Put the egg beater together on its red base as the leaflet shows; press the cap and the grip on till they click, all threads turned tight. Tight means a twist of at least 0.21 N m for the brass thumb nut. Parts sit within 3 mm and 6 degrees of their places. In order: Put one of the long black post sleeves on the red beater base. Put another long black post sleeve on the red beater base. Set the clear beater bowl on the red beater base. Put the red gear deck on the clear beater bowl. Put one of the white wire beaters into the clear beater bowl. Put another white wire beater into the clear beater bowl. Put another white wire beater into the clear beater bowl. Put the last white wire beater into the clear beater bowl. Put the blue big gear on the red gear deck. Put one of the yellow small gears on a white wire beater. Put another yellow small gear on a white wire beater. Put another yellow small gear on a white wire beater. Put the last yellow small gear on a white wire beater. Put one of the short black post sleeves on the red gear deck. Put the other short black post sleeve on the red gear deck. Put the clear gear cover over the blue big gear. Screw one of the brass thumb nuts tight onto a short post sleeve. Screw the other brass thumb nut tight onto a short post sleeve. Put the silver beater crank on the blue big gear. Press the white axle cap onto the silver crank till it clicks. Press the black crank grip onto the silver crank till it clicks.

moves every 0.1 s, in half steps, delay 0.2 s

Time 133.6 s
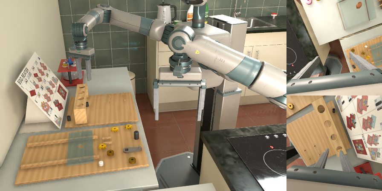C527 R424649586500600501408500539046e440576667 L529621445500600500400500505128e606586428

R574534393498490499500
R574534393498490499500
R574536393500490500500
R574536393500492500500e499514380
R574536393498492499500e505518378
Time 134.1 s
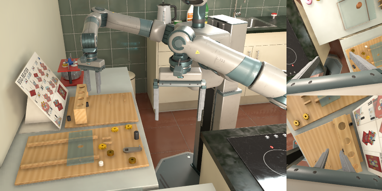C527 R441658560500600501405500532046e437578644 L529621445500600500400500504128e606586428

R573538395498490499500e509520382
R573540395497490501500e515526380
R572542397497490501500e521528380
R572544399497492501500
R568544402498492499500
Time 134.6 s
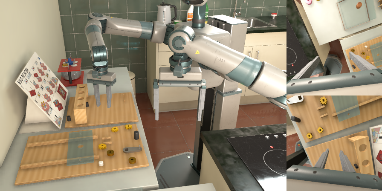C527 R455665539500600501404500526046e439582618 L529621445500600500400500505128e606586428

R555538420498494499500
R540528442498494499500
R522516470
R511506487
hold
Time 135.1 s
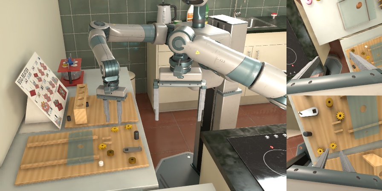C527 R467674521500600501402500521046e444588600 L529621445500600500400500504128e606586428

hold
R501498503
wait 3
R500498506
hold
hold
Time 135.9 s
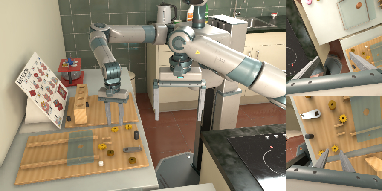C527 R467674520500600500402500521046e444588600 L529621445500600500400500505128e606586428

hold
hold
R498506495500498500500
R496514488500496500500
R499524487
R499528491499496502500
